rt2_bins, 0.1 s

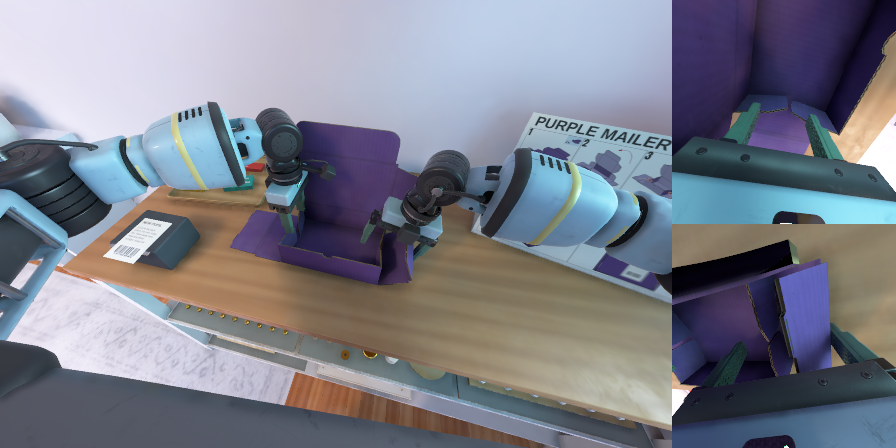R 524 -71 52, 3 24 -97, -12 -96 -24, 110. L 564 158 78, 2 0 -100, -99 12 -2, 65. Base. Head 8 48. Camera 203 10 471, 66 9 -74, 13 -99 0

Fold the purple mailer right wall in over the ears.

0 129 135 136 136 128 128 1 128 128 128 128 128 128 104 128 128 128 128 128
